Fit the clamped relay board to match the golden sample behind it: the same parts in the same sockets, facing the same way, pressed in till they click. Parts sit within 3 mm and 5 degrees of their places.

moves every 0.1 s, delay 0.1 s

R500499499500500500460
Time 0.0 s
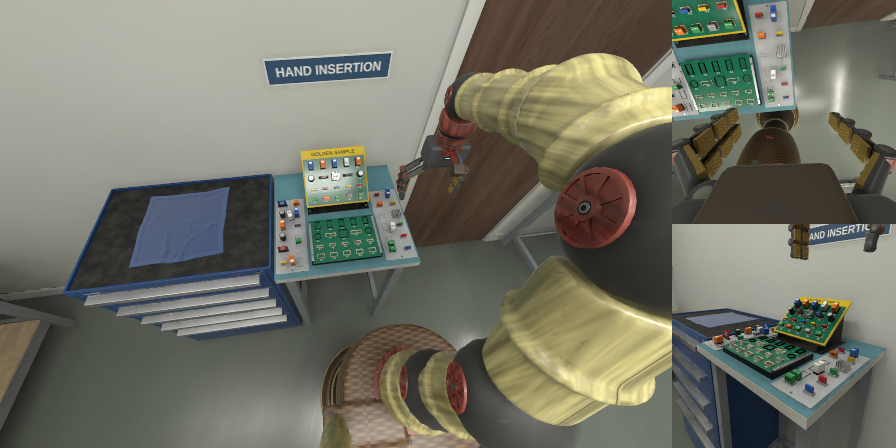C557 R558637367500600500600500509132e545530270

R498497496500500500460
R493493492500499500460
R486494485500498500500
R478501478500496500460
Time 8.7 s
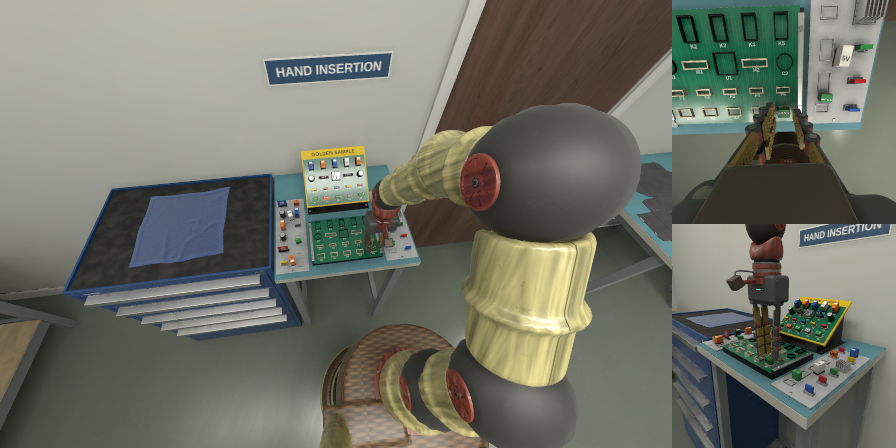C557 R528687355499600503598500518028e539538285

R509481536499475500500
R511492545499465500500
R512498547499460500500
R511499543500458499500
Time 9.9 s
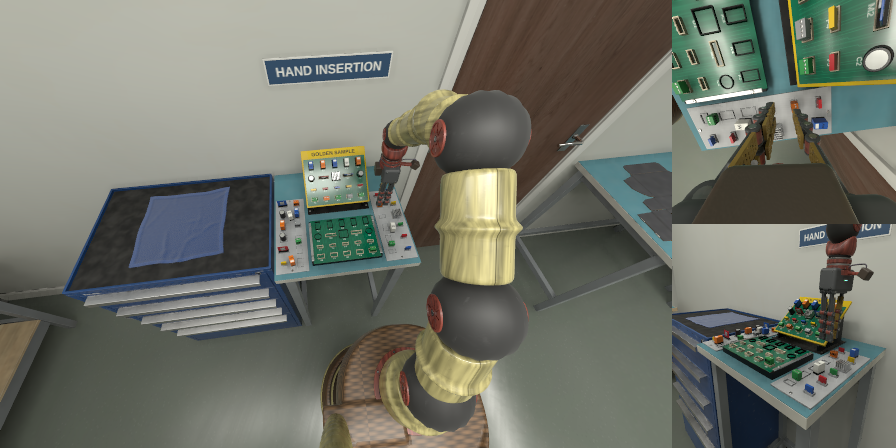C557 R538687404499600499490501599028e542555319

R503517507
R501509500
hold
hold
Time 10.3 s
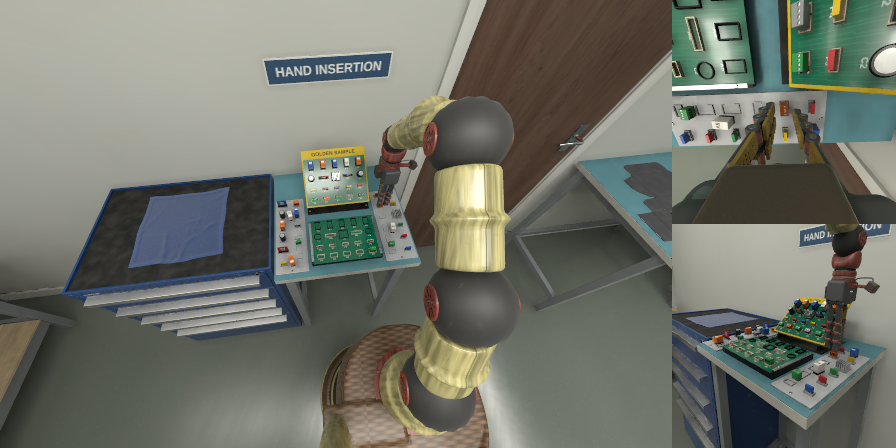C557 R539692406499600499485501599028e542558323

hold
hold
hold
hold
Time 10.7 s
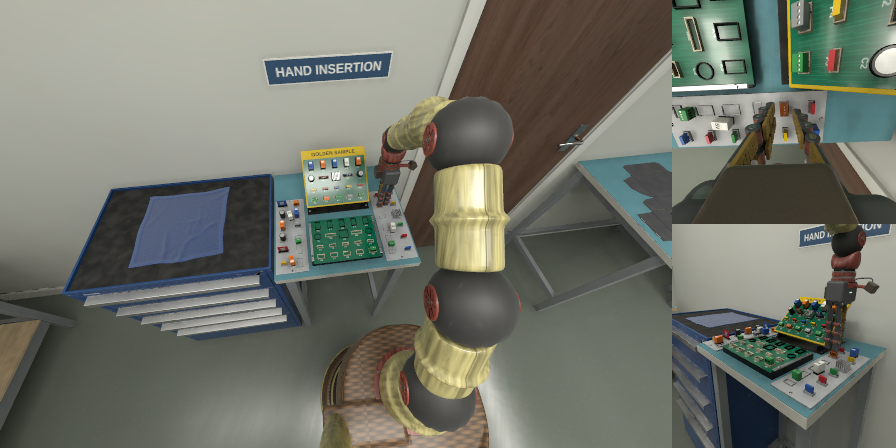C557 R539692406499600500485500599028e542558323

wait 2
R500503499500499499500
R500508499
R500512499
R501512499500500500479
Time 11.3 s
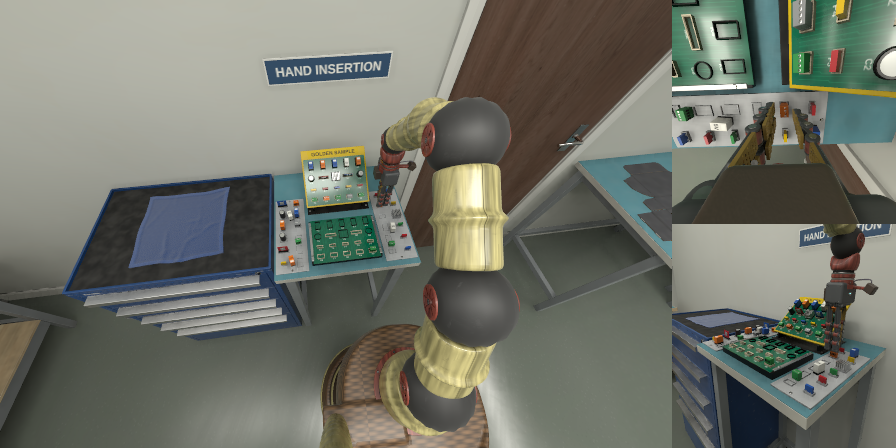C557 R538694407500600499484501599028e541560324

R501508499
R501504498
hold
hold
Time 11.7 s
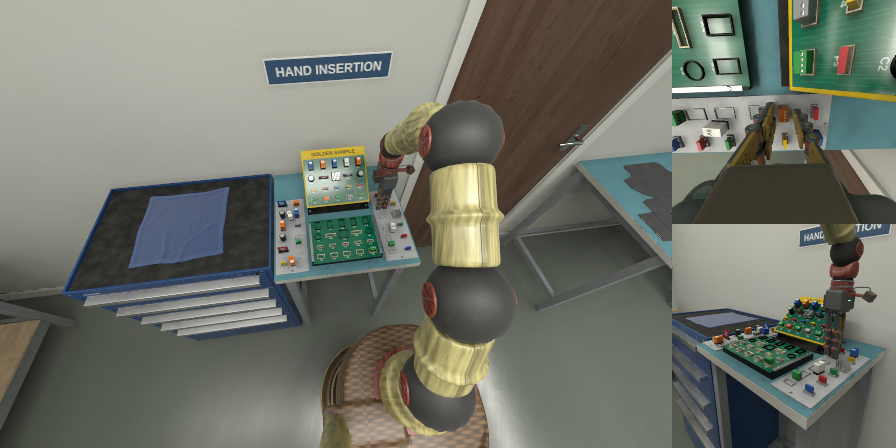C557 R538698406500600499484501599026e541561325

hold
hold
hold
hold
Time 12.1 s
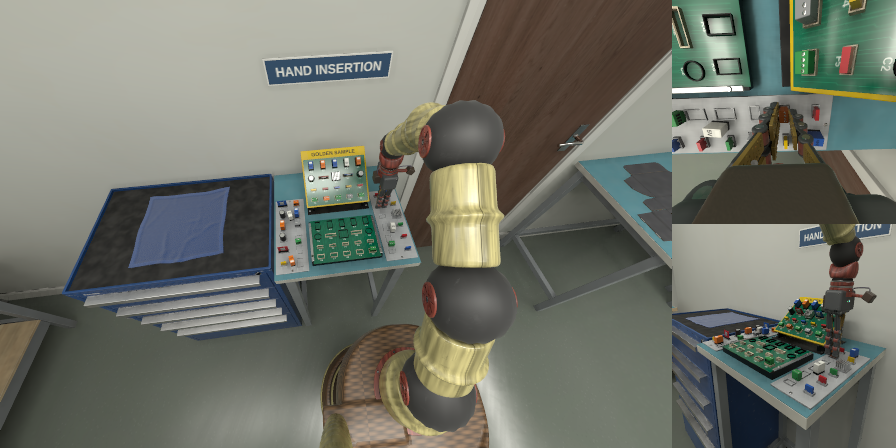C557 R538698406500600499484501599014e541561325

hold
R501491499
R499483498
R493474489
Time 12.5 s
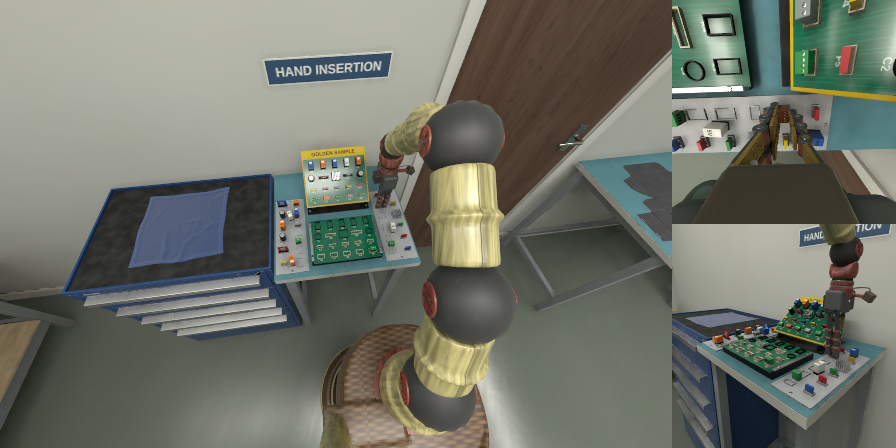C557 R538696406500600499484501599014e541559324

R484472478
R474476466
R468483459
R464490455
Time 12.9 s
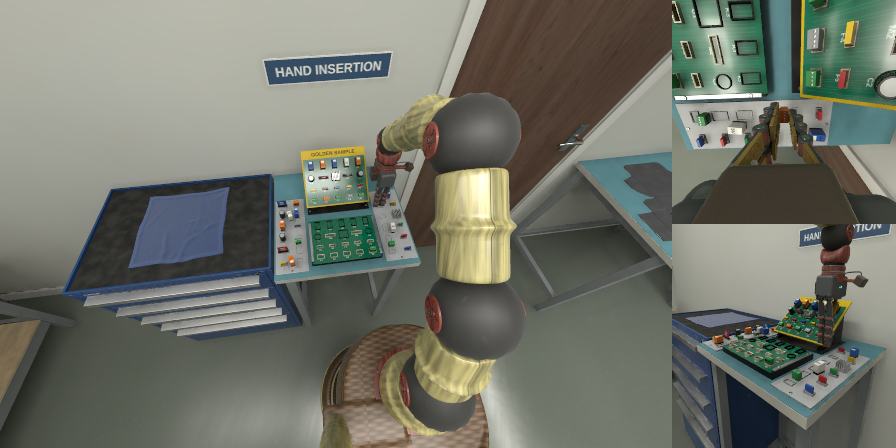C557 R531687397501600500484500599014e537551312

R464494455
R464497454
R465498454500501501500
R465499453
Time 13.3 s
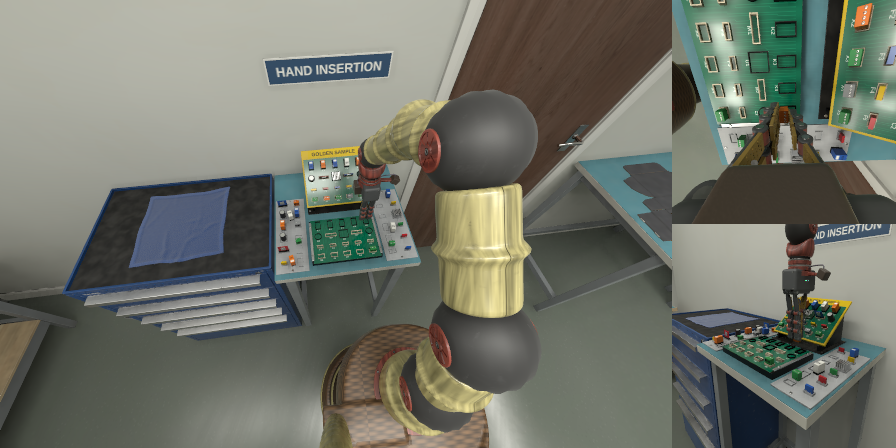C557 R517685379501600500484500599014e532544300

R465500453
R464501454
R465503455
R469506460
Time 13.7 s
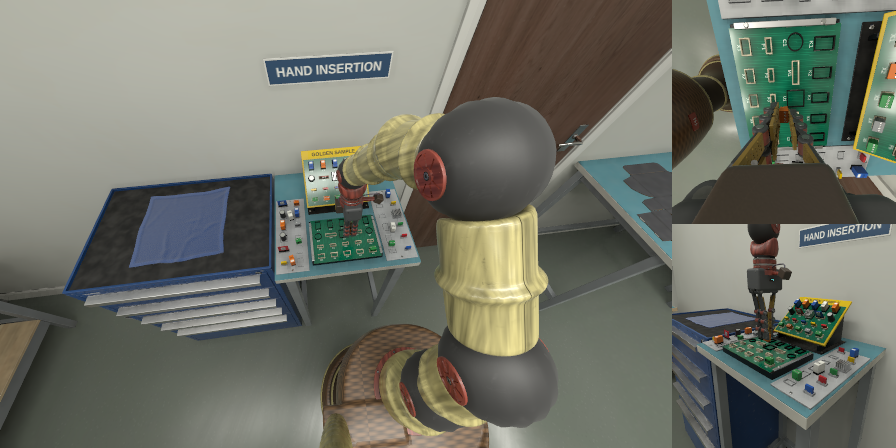C557 R503686361501600501485499599014e528541290

R475508467
R484509479
R493510489
R499506496
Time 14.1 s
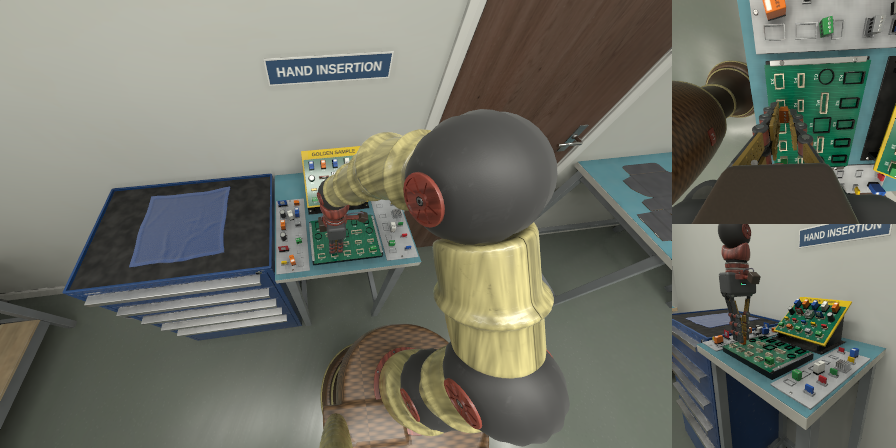C557 R494689350501600501485499599014e525541288

R501502499
hold
hold
hold
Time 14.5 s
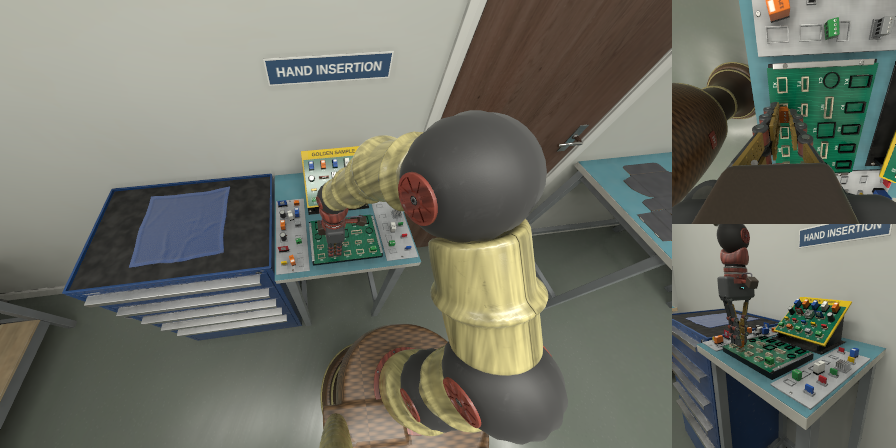C557 R494691349500600500485500599014e525541288

hold
hold
R502500499
R502502499500499499500
R502506498
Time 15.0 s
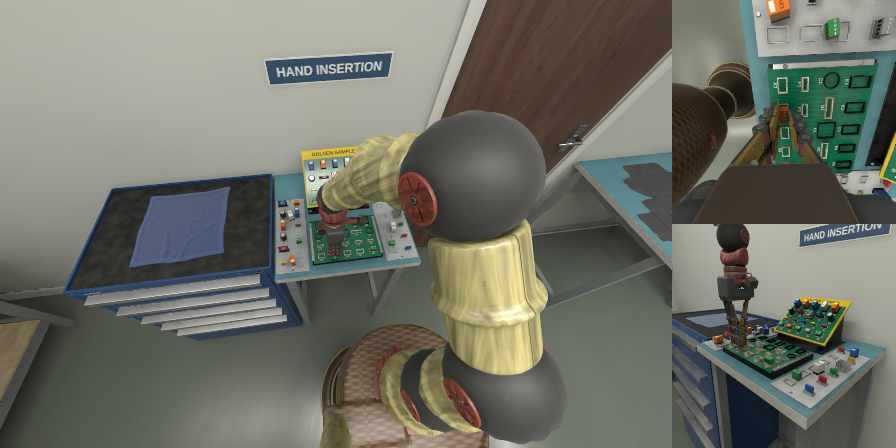C557 R494691349500600500485500599014e525542289

R501508498500500499500
R501508498
R501506498500500500500
R501504498
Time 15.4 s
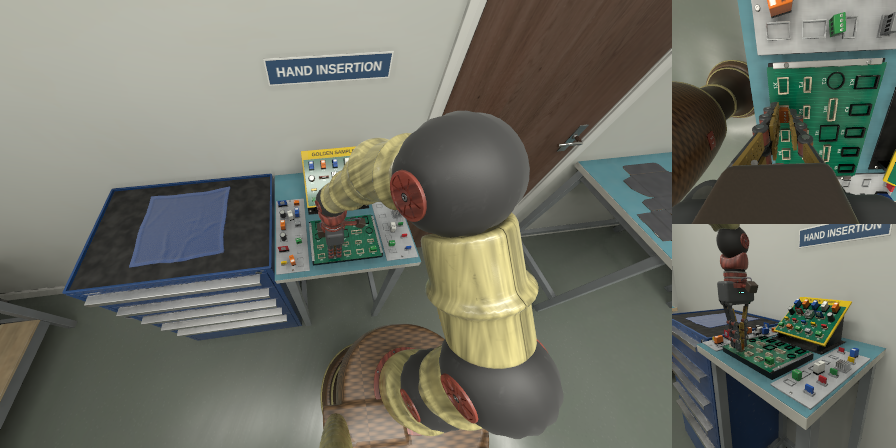C557 R494694349502600500485500599014e523543290

hold
hold
R501502499500500500514
R501500499500500500508
R501499500
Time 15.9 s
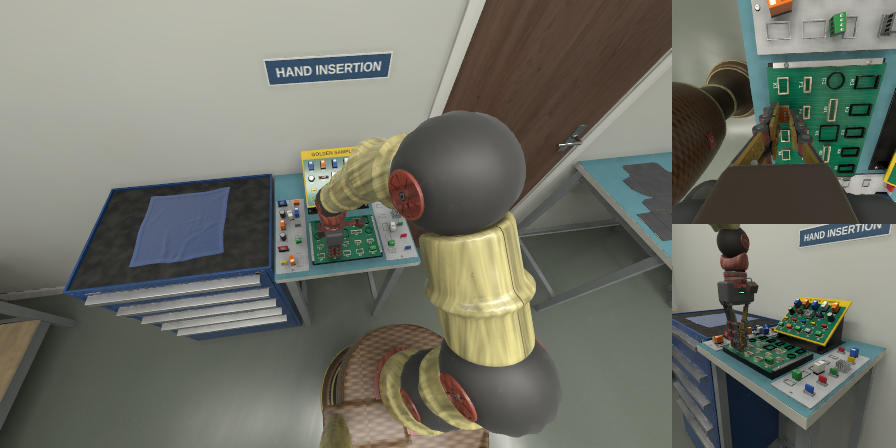C557 R494694349502600500485500599014e523543291

hold
hold
hold
hold
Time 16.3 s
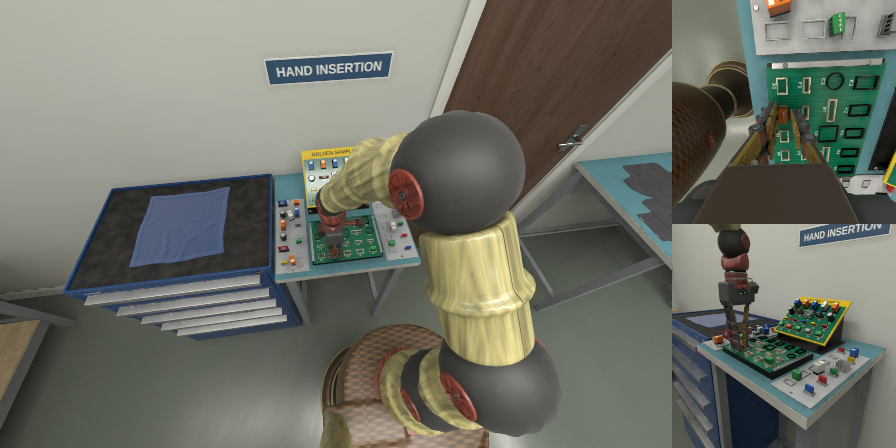C557 R494694349502600500485501599022e523543291

hold
hold
hold
R501491499
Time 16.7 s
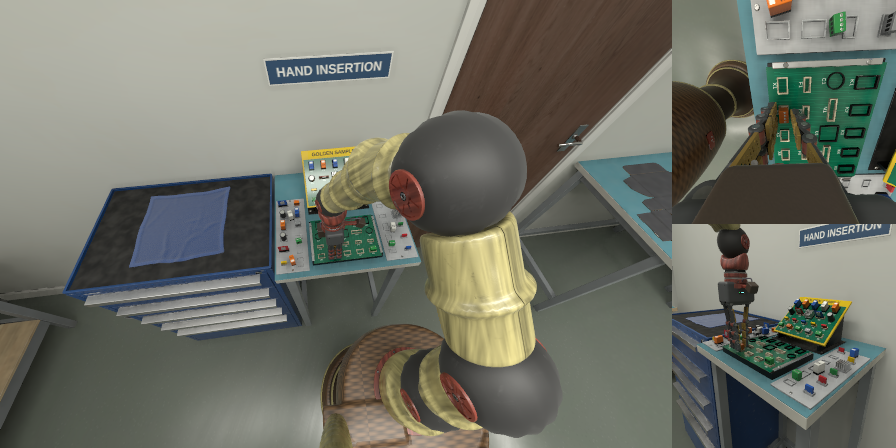C557 R494694349502600500485500599022e523543291

R501483499
R499471500
R496465504
R484469516
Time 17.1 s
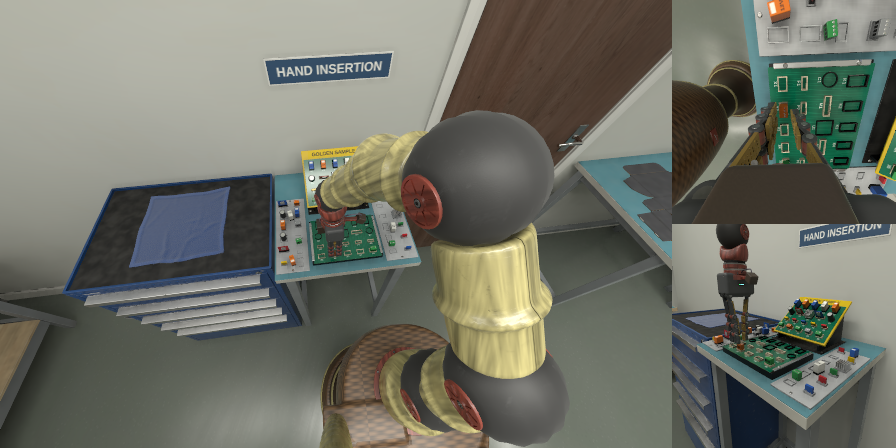C557 R493685350502600500485500599022e526539285

R471480528
R463492535499500500500
R461497537499500501500
R462499536
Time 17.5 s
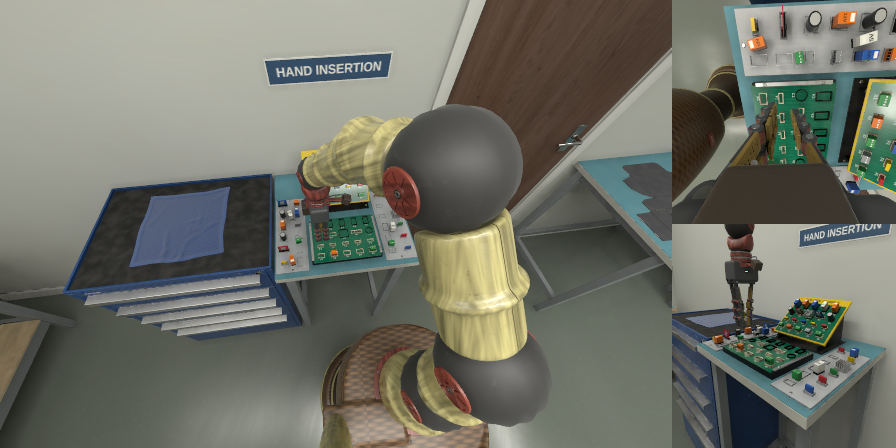C557 R479680362502600499485501599022e519543293

R463499535
R464503534501500502500
R465510533
R472518526
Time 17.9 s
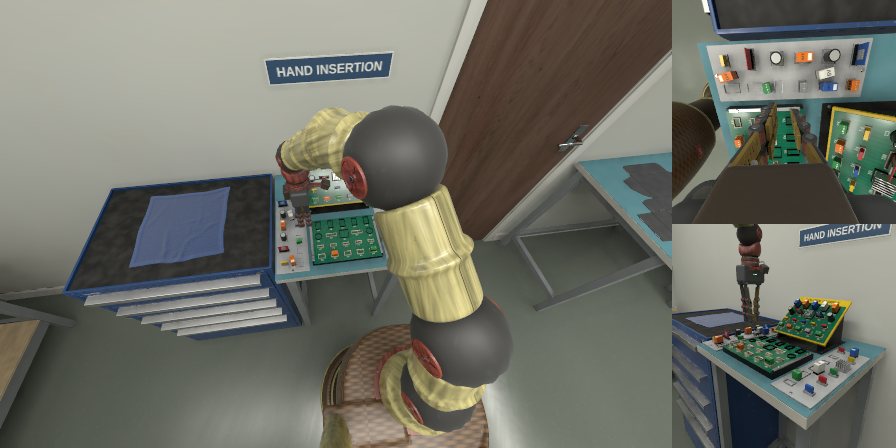C557 R464682376501600499485501599022e510551305

R480522519
R491520509
R498513502
R502506498
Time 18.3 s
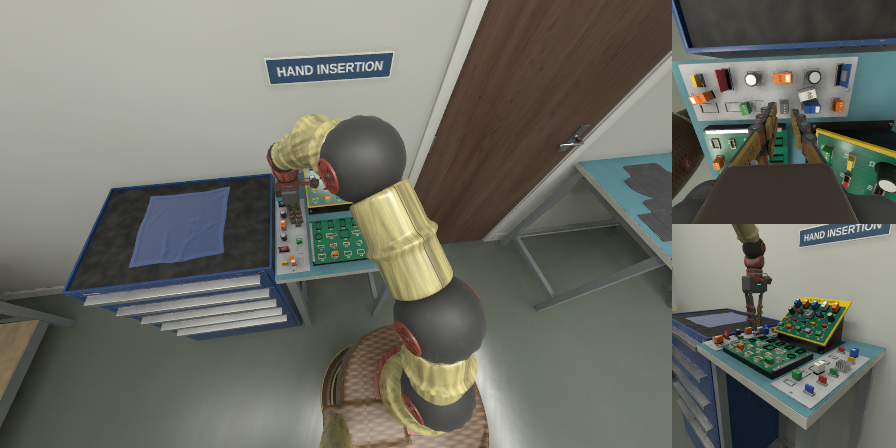C557 R459690381501600499485501599022e506557310

R502501498
hold
hold
hold
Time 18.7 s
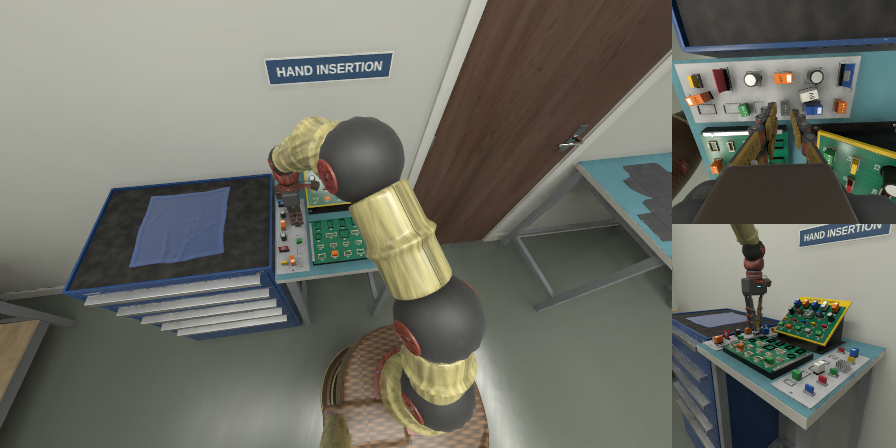C557 R459691381500600499485501599022e505558311

hold
hold
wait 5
R502503499
R502508499
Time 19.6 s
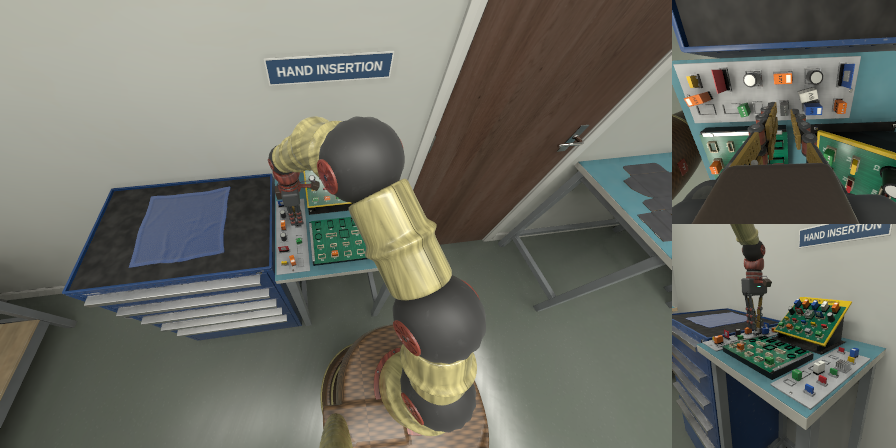C557 R459691381500600499485501599022e505558311

R502513499501501500500
R501513499501501500485
R501511498
R501506499
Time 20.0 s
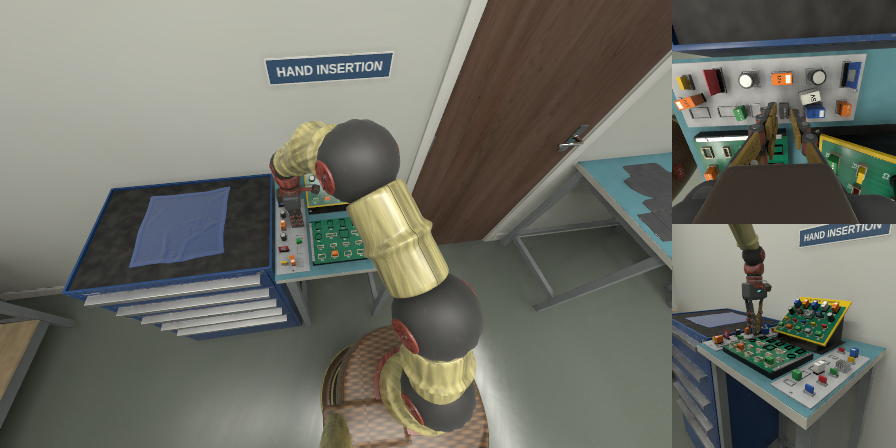C557 R459697381500600500486500599022e504560313

hold
hold
hold
hold
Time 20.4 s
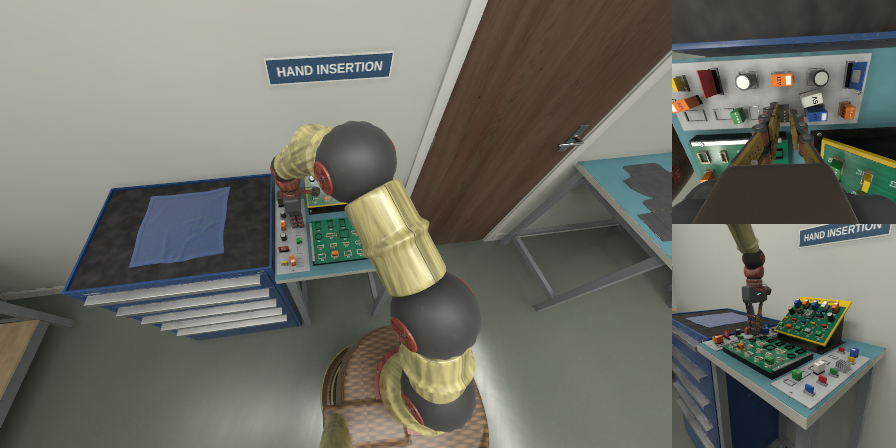C557 R459698381500600500486500599015e504561313

hold
hold
R501491498
R504482497
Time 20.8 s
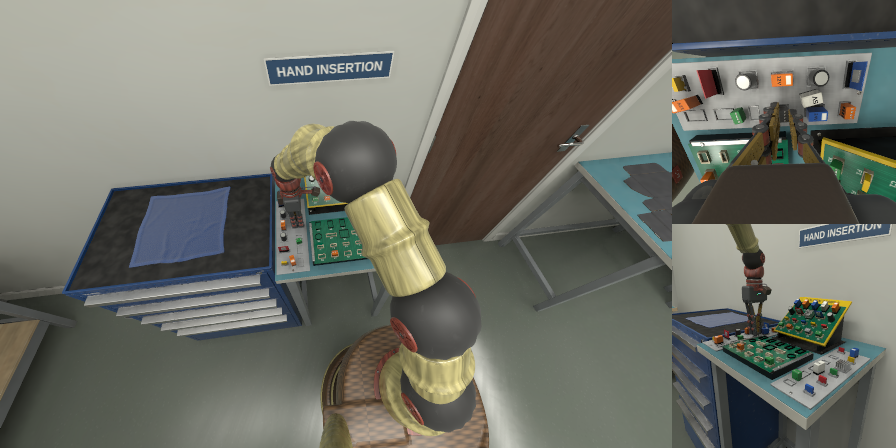C557 R459698381500600500486500599014e504560313

R515475492
R529475485
R542480478
R549486474499499500500
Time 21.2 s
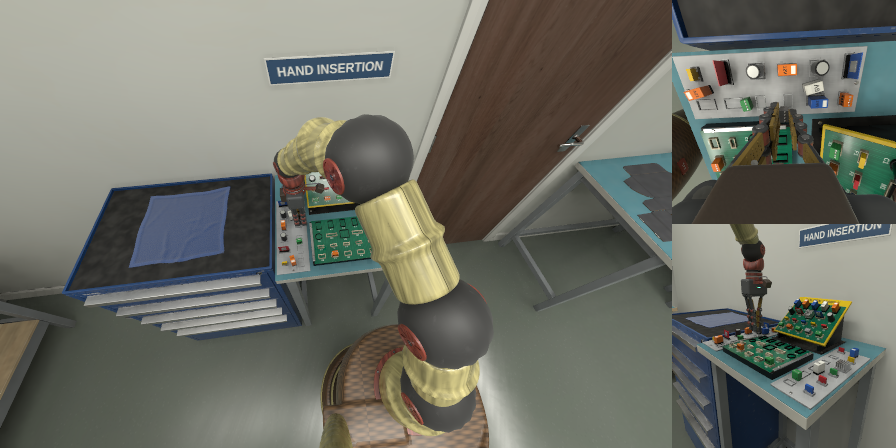C557 R466689378500600501486499599014e512552305

R553493472
R553496472
R554498472
R553498472
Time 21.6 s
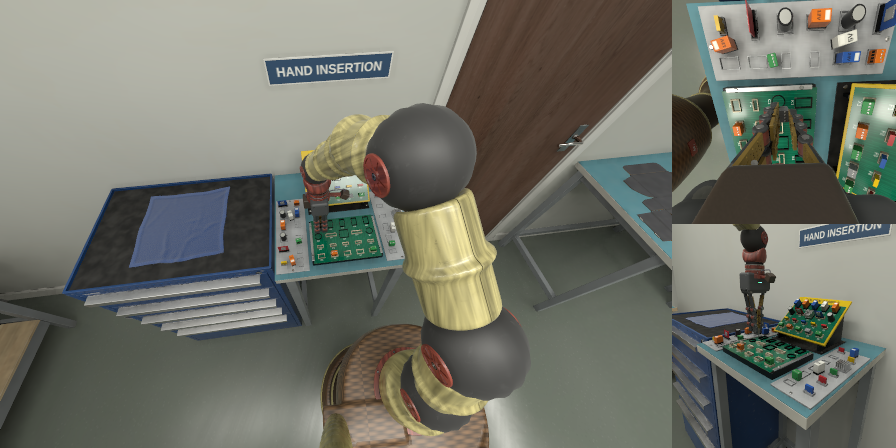C557 R486687367499600500485500599014e523545297

R554499472
R553500472
R548502475
R540504479
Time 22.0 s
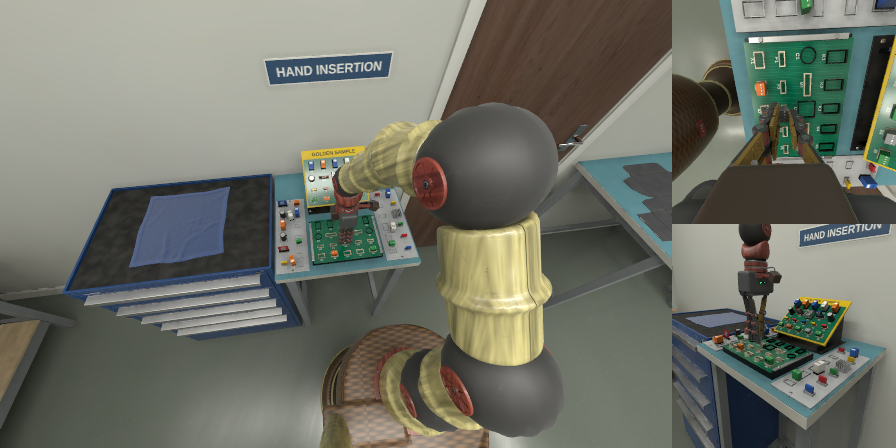C557 R507687357499600500485500599014e532540289

R526506486
R514506493
R505505498
R502501499
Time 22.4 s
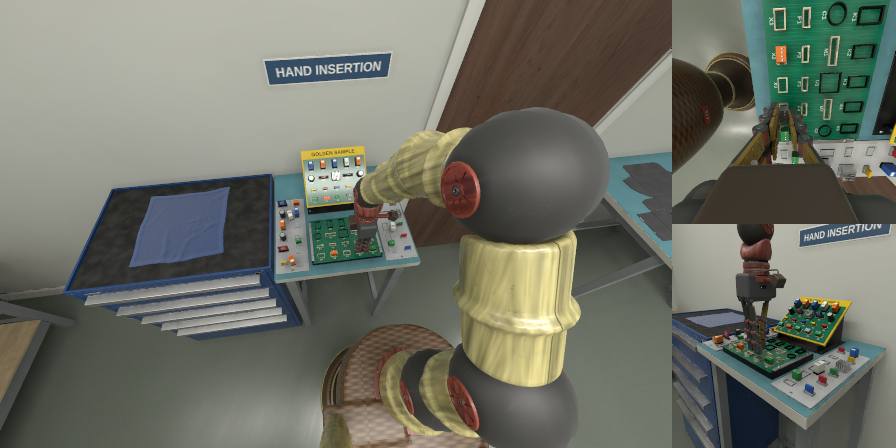C557 R516690353500600500485500599014e534540288

hold
hold
hold
hold
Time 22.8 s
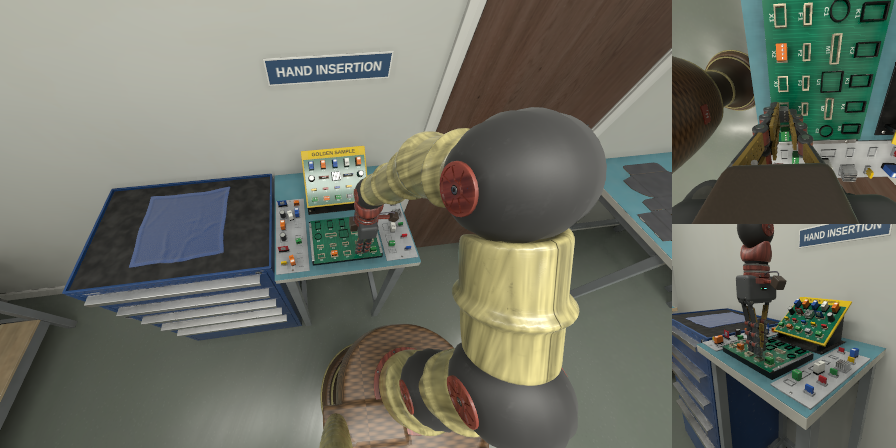C557 R517690352500600500485500599014e534540287

hold
hold
hold
R501501499
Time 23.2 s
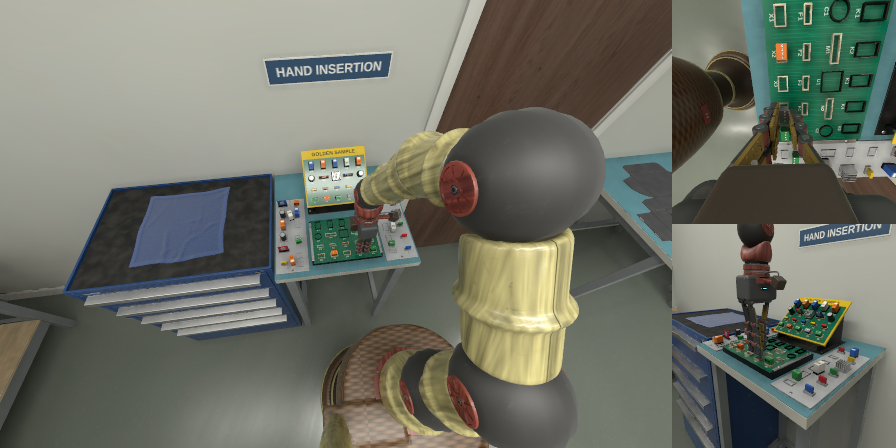C557 R517690352500600500485500599014e534540288

R501504499
R501507499
R501508499
R501508499
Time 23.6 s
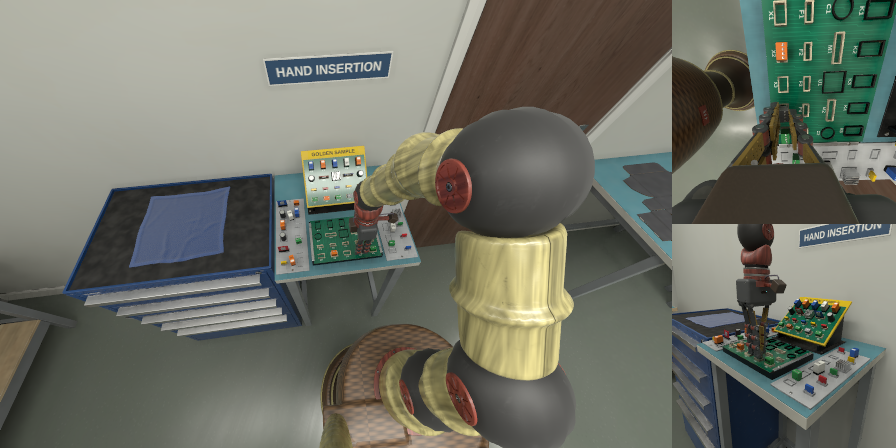C557 R516693352500600500485500599014e533541290

R501507498
hold
R502505498
hold
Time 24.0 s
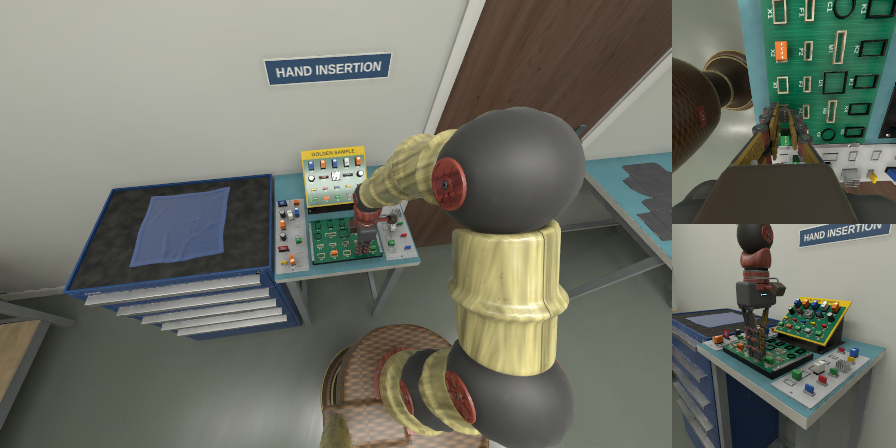C557 R516694353500600500485500599014e533542291

hold
R501502498500500500514
R501500499500500500508
R501499499
hold
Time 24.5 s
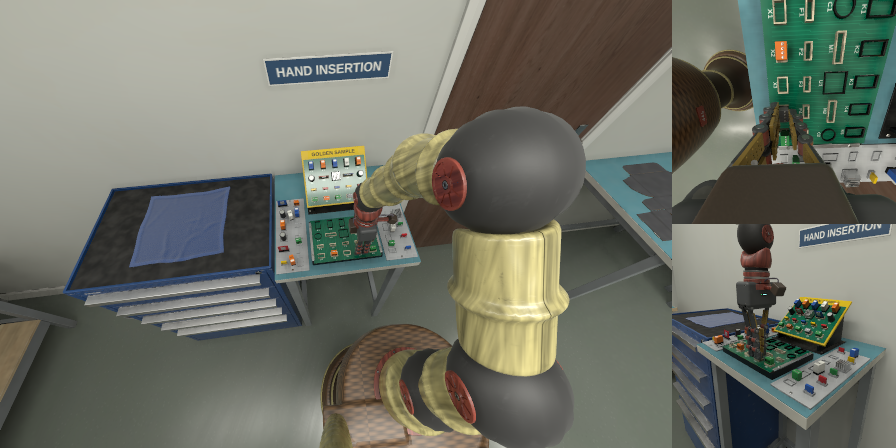C557 R516694353500600500485500599014e533542290

Re498499508
hold
hold
hold
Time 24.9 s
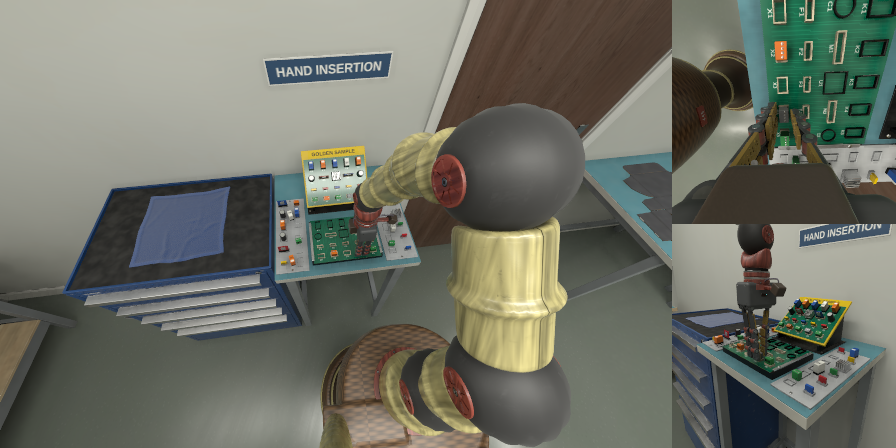C557 R516694353500600500485500599022e533541291

hold
R501491499
R503482500500500500496
R510472503
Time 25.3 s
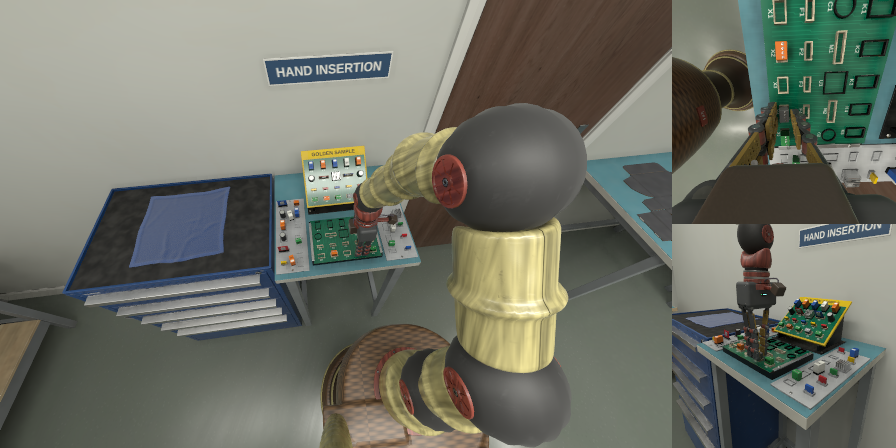C557 R516692352500600500485500599022e534540288

R520469506
R535476513
R548487519
R556497523
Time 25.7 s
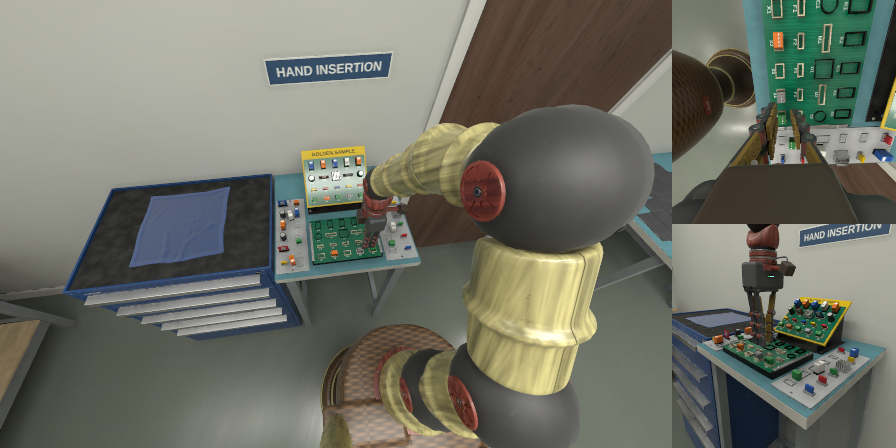C557 R526682357499600500485500599018e539538286

R557500524
R557503523
R554507520
R544516516
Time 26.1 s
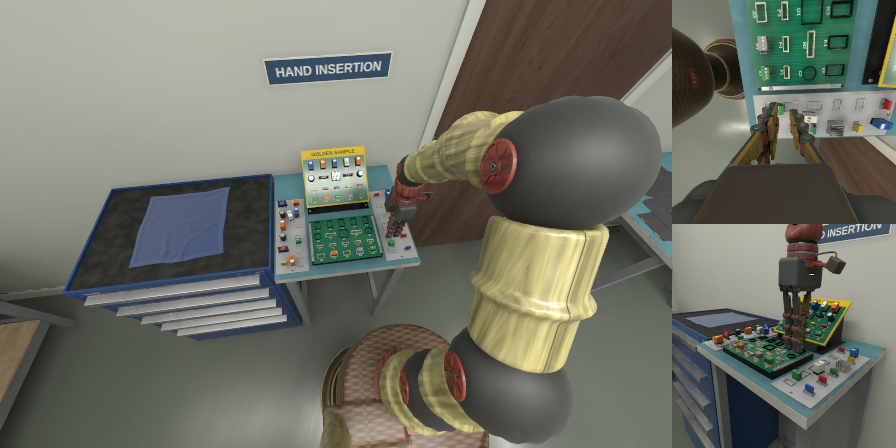C557 R548683366499600499485500599018e546540293

R530524511
R515525505
R506518501
R500509499
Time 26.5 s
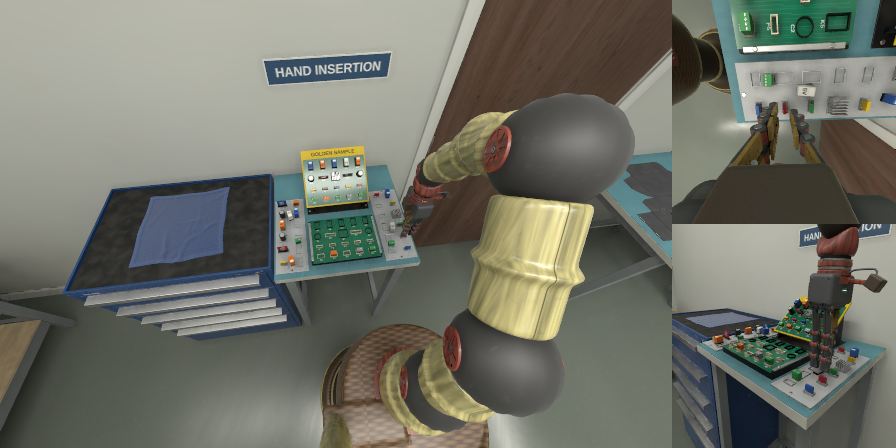C557 R558692371499600499485501599018e549545301

hold
hold
R500499499500500500500
hold
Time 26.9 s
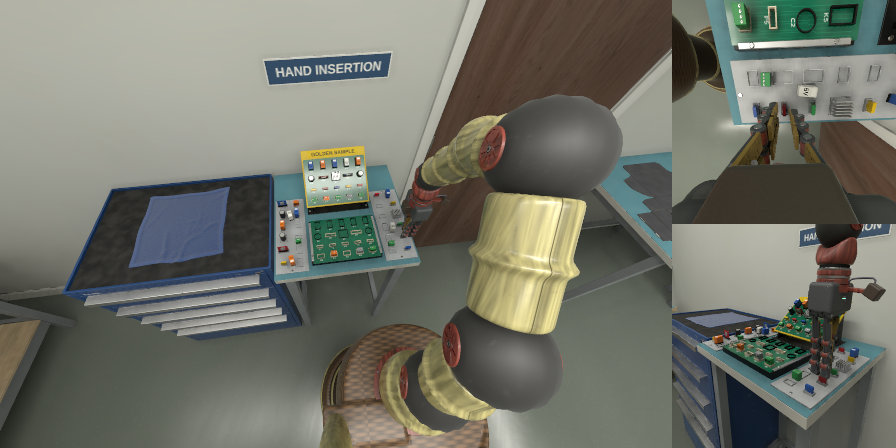C557 R558693371500600500485500599018e550545301

hold
hold
hold
hold
hold
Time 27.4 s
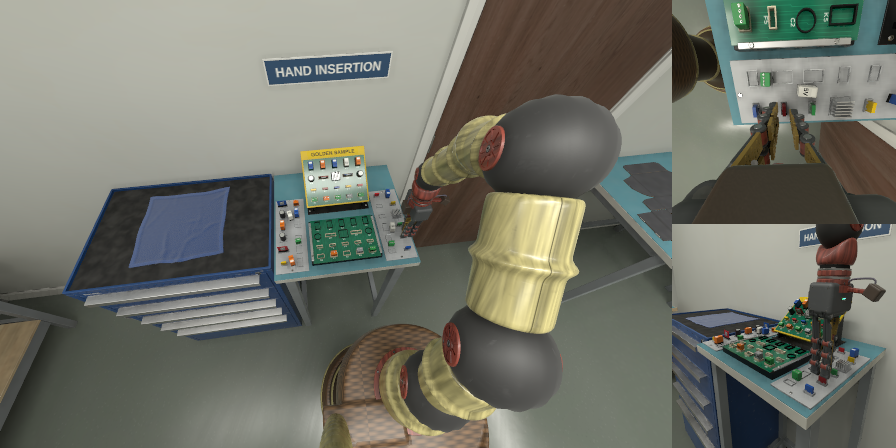C557 R558693371500600500485500599018e550545301

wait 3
R499502499
R499506499
R500510499
R500510499500501500482
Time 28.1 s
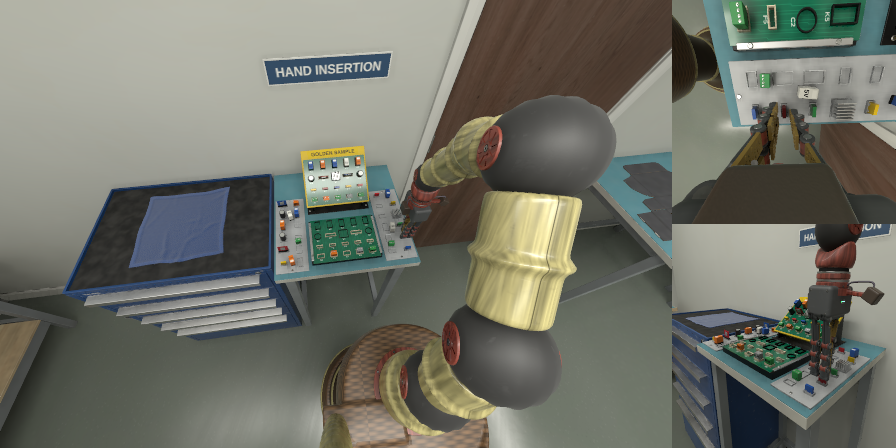C557 R558696371500600499485501599018e550547303

R500508499
R500504499
hold
hold
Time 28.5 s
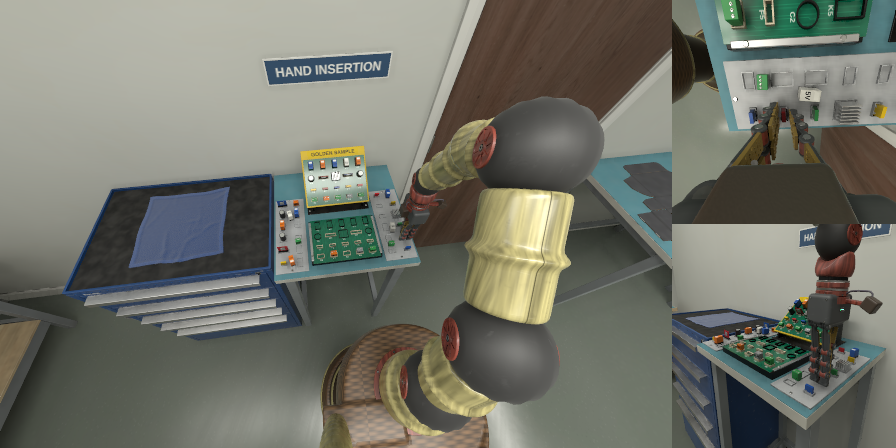C557 R558699371500600499486501599010e550548305

hold
hold
hold
hold
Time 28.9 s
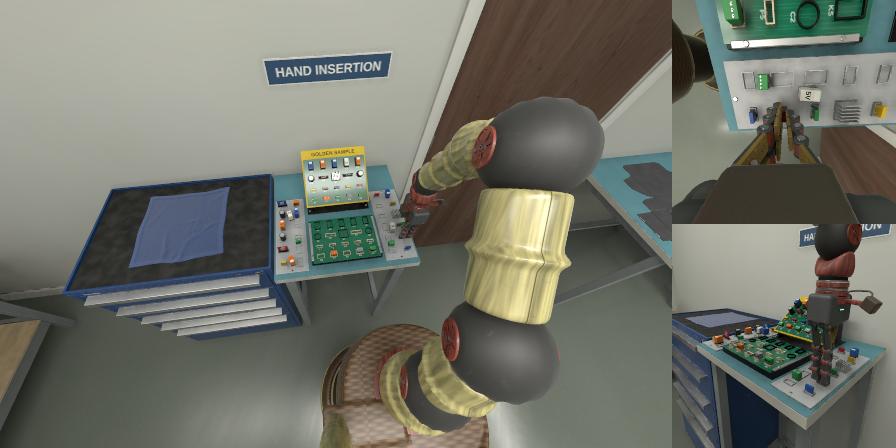C557 R558698371500600499486501599005e550548305

R500491499
R499483498
R492473497
R483469494
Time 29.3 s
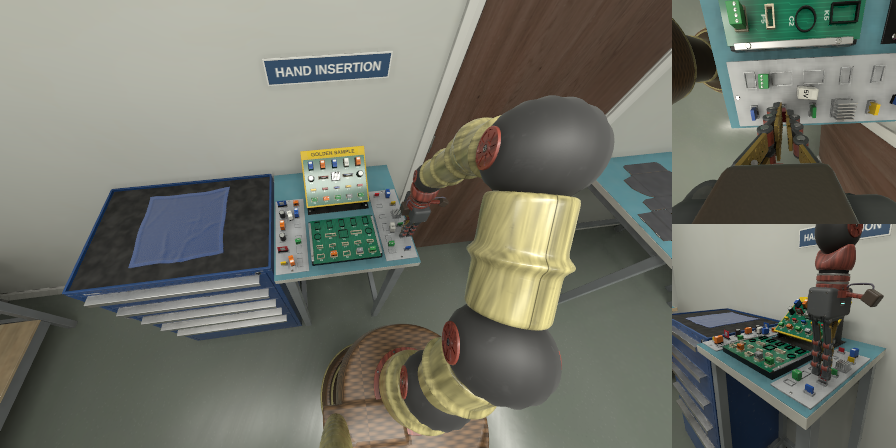C557 R557693370500600500486500599005e549545301

R468472492
R456482490500499500500
R448493488
R448500488
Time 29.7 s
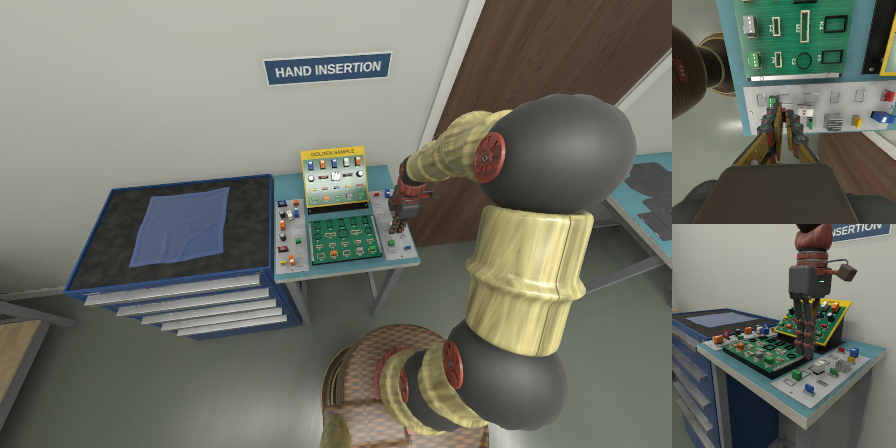C557 R541685367501600500485500599005e542541293

R455506489
R464509491
R479511494
R492511497
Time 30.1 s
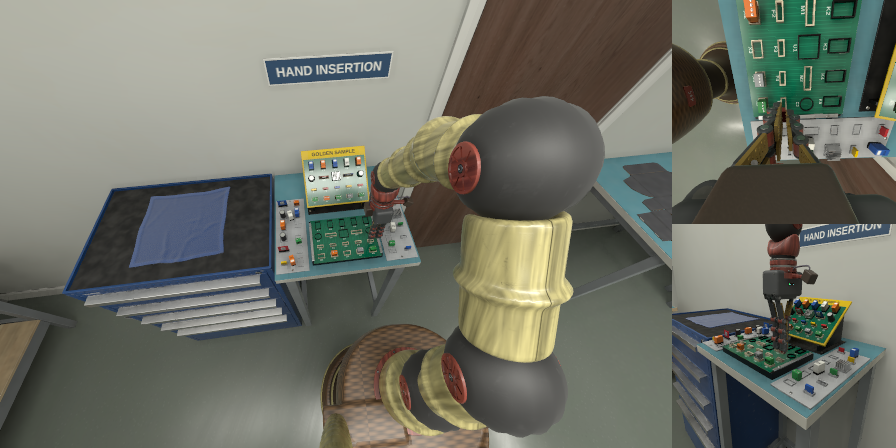C557 R526689364501600500485500599005e537541294

R499507498
R501502499
hold
hold
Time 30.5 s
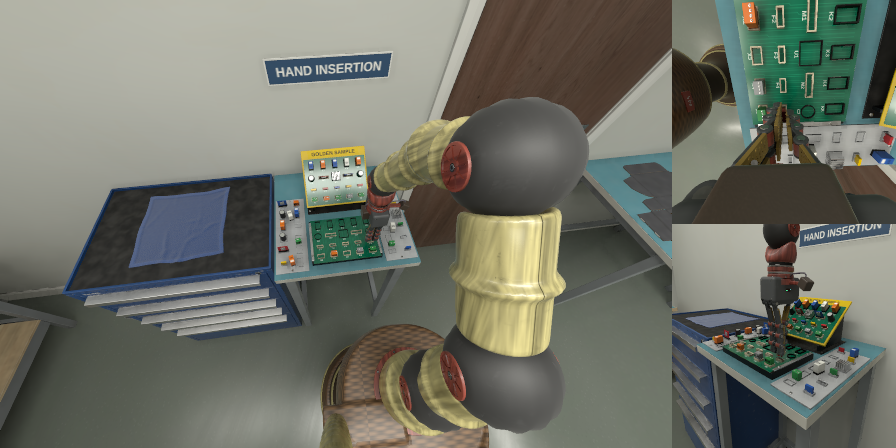C557 R526691363500600500485500599005e537542295

hold
R501499499
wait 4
R502499499
hold
hold
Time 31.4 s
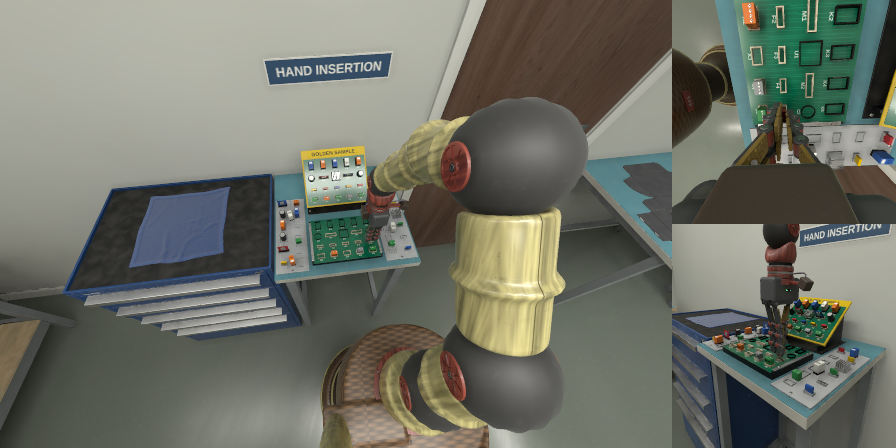C557 R526691363500600500485500599005e537542295

R501498499
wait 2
R502500499
R502503499
R502506499
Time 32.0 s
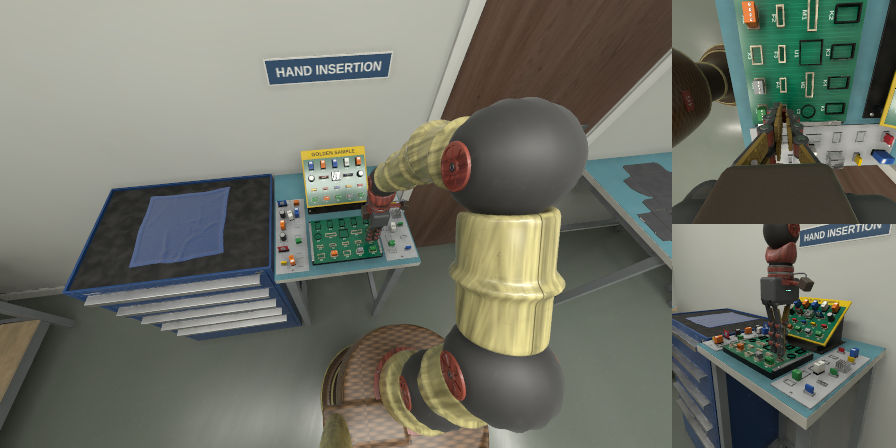C557 R526691363500600500485500599005e537543295

R501508499
R501509498
R502509498
hold
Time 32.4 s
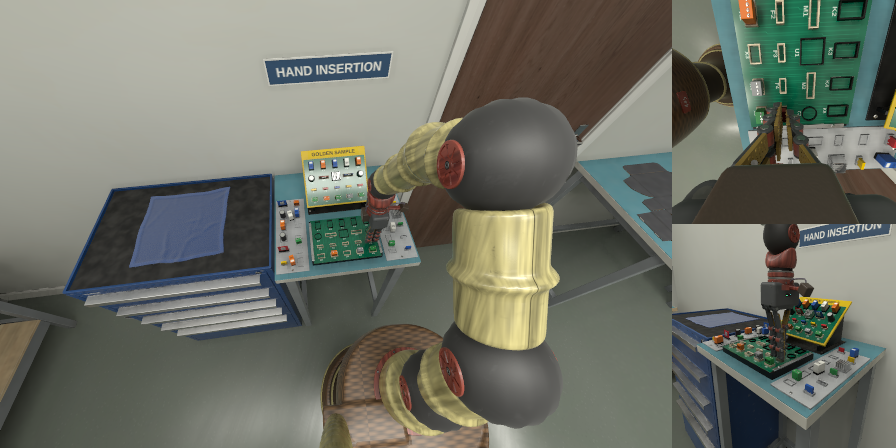C557 R526694364500600500485500599005e537544298

R501504498500500499500
hold
hold
R502504498
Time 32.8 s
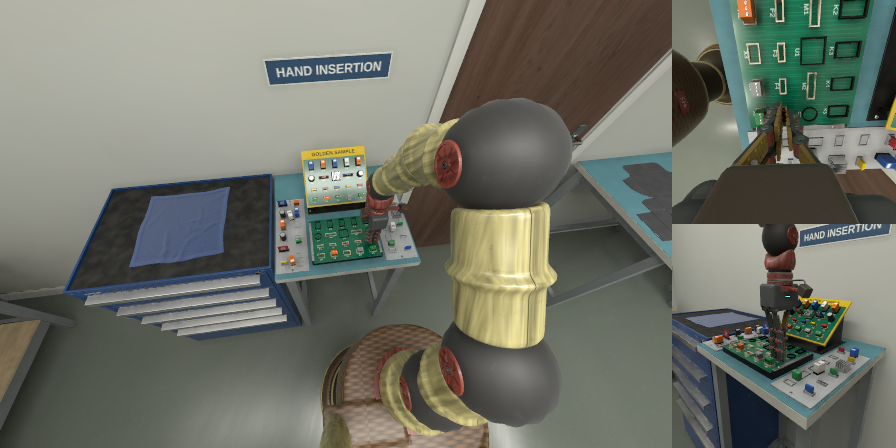C557 R526695364501600500485500599005e536544298

R502503498500500500514
R501500498500500500507
R501499499
hold
hold
